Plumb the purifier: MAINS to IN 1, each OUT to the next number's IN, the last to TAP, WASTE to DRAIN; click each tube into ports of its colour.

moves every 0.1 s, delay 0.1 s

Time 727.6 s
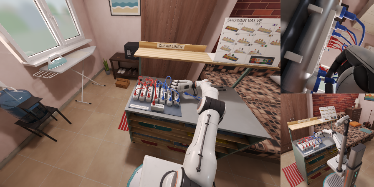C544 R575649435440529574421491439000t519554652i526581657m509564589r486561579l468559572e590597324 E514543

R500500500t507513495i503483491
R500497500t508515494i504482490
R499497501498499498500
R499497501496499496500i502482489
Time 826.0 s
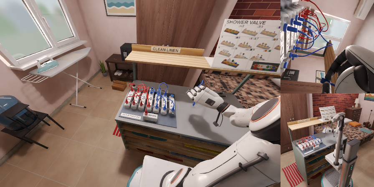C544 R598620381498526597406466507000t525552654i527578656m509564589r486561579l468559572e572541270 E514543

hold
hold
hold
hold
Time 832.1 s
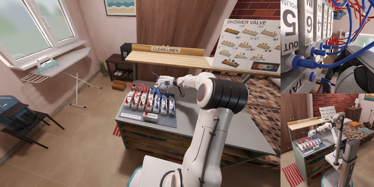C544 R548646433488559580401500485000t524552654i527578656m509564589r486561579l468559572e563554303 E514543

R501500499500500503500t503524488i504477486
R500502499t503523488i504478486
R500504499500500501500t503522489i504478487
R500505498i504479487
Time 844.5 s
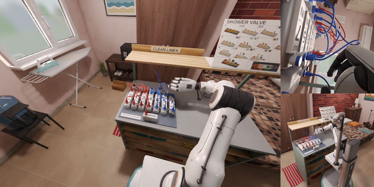C544 R573636419447537576415476453016t524540655i524593657m509561605r486557594l470556585e585570310 E514543

R501499499500500501500
hold
hold
R496501507499500500500
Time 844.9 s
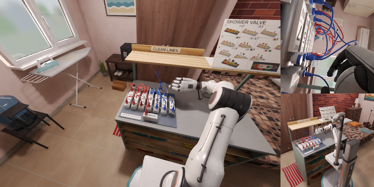C544 R573636419446536576416475452016t524540655i524593657m509561605r486557594l470556585e586571310 E514543

R492504514497500500500
R489506520495500500500
R487506522495501500500
R486507524495501500500
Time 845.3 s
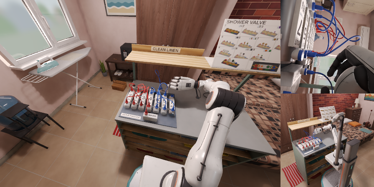C544 R570638426445540573416472453016t524540655i524593657m509561605r486557594l470556585e584576316 E514543

R486508524495501500500
R486509525496501500500
R486508524497502500500
R487509522497502500500
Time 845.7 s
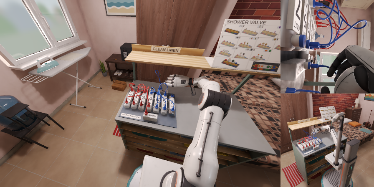C544 R564642436446546570416469456016t524540655i524593657m509561605r486557594l470556585e582586322 E514543

R488507519497501500500
R490506516498501499500
R493505513499501500500
R496502506500501500500
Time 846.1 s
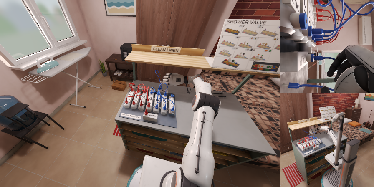C544 R559646445447550568415467458016t524540655i524593657m509561605r486557594l470556585e581594327 E514543

R499501501500501500500
R500498499
hold
hold
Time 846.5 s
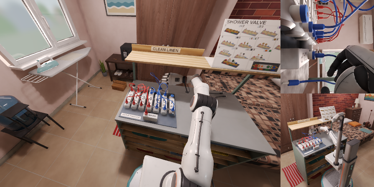C544 R559647446447550568415467459016t524540655i524593657m509561605r486557594l470556585e581594327 E514543

hold
Ri500499500
hold
R501499498
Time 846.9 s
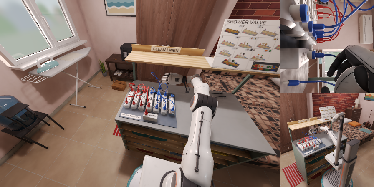C544 R559647446447550569415467459016t524540655i524593657m509561605r486557594l470556585e581594327 E514543

R507497492
R515495485
R525493476
R531493470
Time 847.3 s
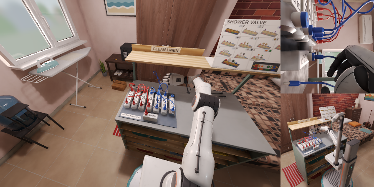C544 R563645442447550569415467459015t524540655i524593657m509561605r486557594l470556585e583589324 E514543

R532491469505499497500
R529492471511498494500
R522494478518496490500
R514496486522495488500
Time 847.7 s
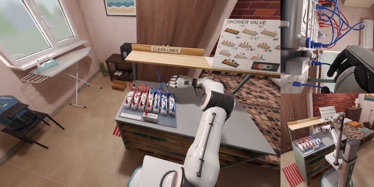C544 R576642430449544574414477455015t524540655i524593657m509561605r486557594l470556585e587580316 E514543

R510496492524495486500
R509494497525495486500
R508494502524494486500
R507495505524494485500
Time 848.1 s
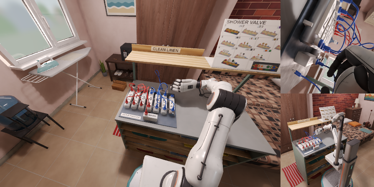C544 R581639428450524583416513447015t524540655i524593657m509561605r486557594l470556585e587575313 E514543

R506497506524494485500
R505498506524494485500
R506499507524493485500
R506499507523493485500
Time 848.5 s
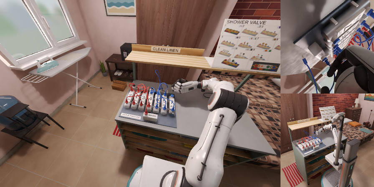C544 R583637431446507584427545449015t524540655i524593657m509561605r486557594l470556585e587574312 E514543

R506500506523493485500
R506500506523493485500
R506501507523493485500
R506503507523492484500
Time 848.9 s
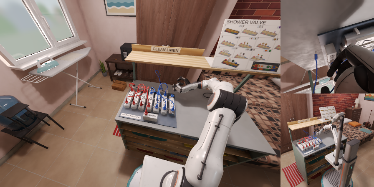C544 R586637434435489575448579466015t524540655i524593657m509561605r486557594l470556585e589577314 E514543

R505505506522492484500
R505505505522491484500
R505506505522491484500
R505507505522491484500
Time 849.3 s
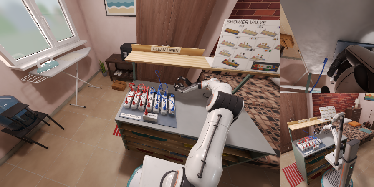C544 R587639436421483559472596490015t524540655i524593657m509561605r486557594l470556585e590582316 E514543

R503507504521491484500
R503507503521491483500
R502508503521490483500
R503508503520490483500
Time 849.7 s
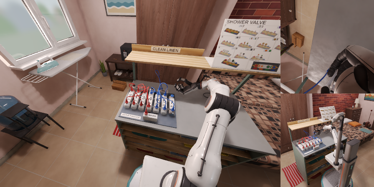C544 R588643437410488541496598520015t524540655i524593657m509561605r486557594l470556585e591586318 E514543

R502509503520489483500
R502508502520489483500
R501508503519489483500
R501508502519489483500
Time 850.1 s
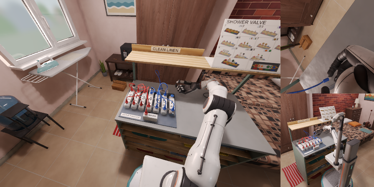C544 R589647437403500524511588546015t524540655i524593657m509561605r486557594l470556585e592590319 E514543

R501509502519488482500
R501508502518488482500
R500509503518488482500
R500509503518487482500
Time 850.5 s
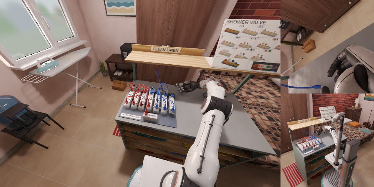C544 R590653438403524506521563574015t524540655i524593657m509561605r486557594l470556585e592594321 E514543

R499511503517487482500
R497511503517487482500
R491509503515488483500
R487506503513489485500
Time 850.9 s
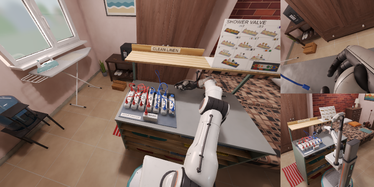C544 R590660439413549497517536592015t524540655i524593657m509561605r486557594l470556585e590594323 E514543

R486504502508493490500
R487504502504497496500
R491502501
hold
